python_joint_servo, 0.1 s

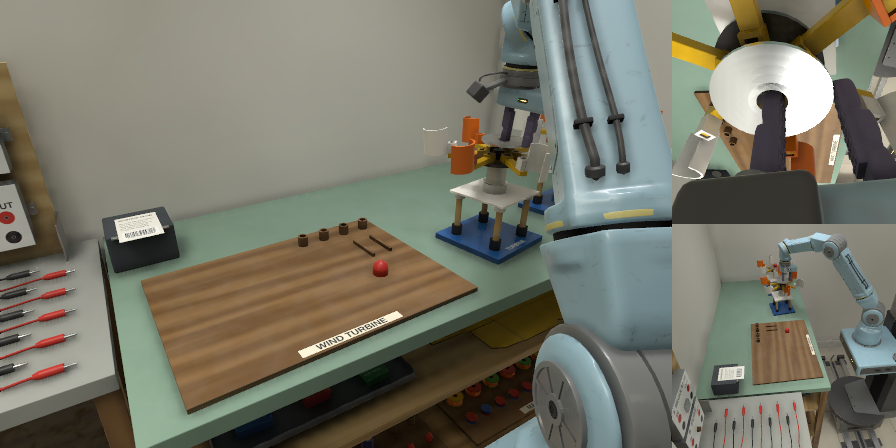R joints 27 34 -22 78 -7 81 7, 506 -364 220, 7 1 -100, -99 -15 -7, 31. Torso joints 504. Base. Camera -38 291 417, 80 -43 -42, -48 -87 -3
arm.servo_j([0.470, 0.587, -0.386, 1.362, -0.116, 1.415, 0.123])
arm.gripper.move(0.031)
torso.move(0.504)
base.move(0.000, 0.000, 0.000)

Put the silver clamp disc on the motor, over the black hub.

arm.servo_j([0.470, 0.589, -0.385, 1.366, -0.113, 1.409, 0.124])
arm.gripper.move(0.023)
